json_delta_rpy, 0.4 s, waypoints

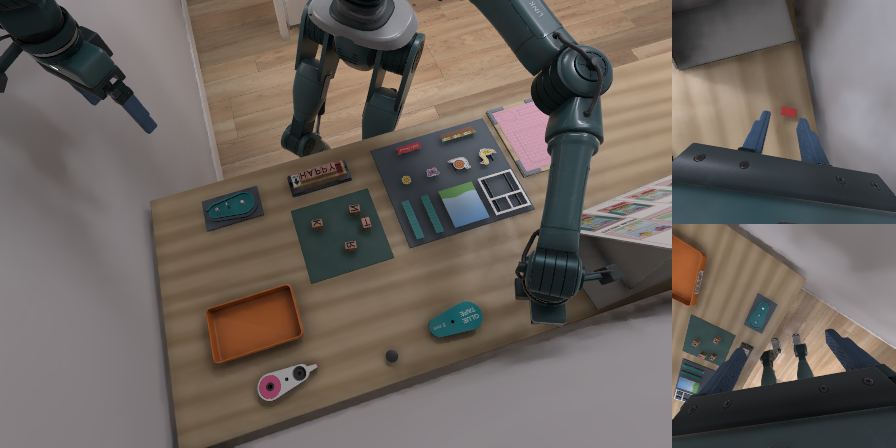R 567 -103 1104, 0 0 -100, 0 -100 0, 110. L 439 660 853, -15 35 -93, 92 38 0, 38. Base. Camera 707 397 1532, -30 -22 -93, -50 87 -4

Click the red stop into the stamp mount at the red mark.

{"left": {"position": {"x": 2.0, "y": 11.1, "z": -6.0}}}
